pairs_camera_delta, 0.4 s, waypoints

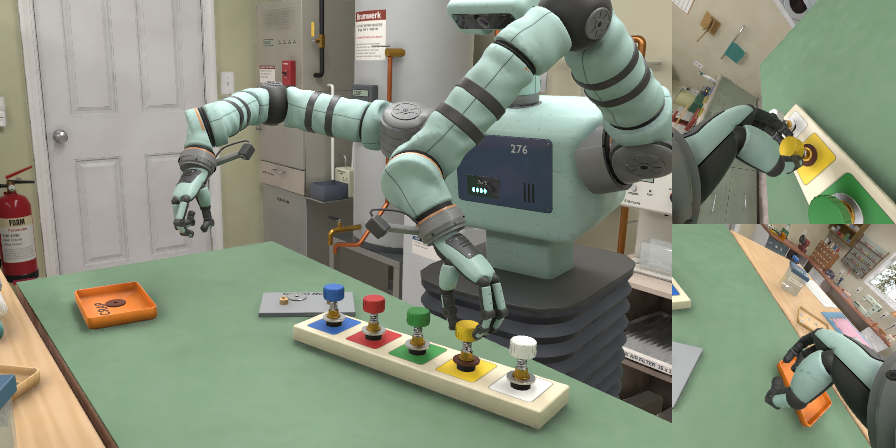R -232 20 1125, 16 98 15, -43 21 -88, 14, tips 14 20 90, 14 58 92, 6 36 62. L 164 127 838, 0 97 24, -74 -16 65, 25, tips 13 -20 104, 21 -57 104, 5 -58 105. Base. Camera 1263, 0 -97 -23

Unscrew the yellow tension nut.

R: position x=+0 y=+0 z=+0 grip=+1 thumb thumb_x=+0 thumb_y=-1 thumb_z=+0 index index_x=+0 index_y=+0 index_z=+0 middle middle_x=+0 middle_y=+0 middle_z=+0 | L: position x=-1 y=+0 z=+0 rotation rx=-0.1 ry=+19.4 rz=+5.0 grip=+7 thumb thumb_x=+0 thumb_y=+3 thumb_z=+0 index index_x=+0 index_y=-4 index_z=+0 middle middle_x=+0 middle_y=-3 middle_z=+0 | base forward=+0 left=+0 turn_left=+0.0
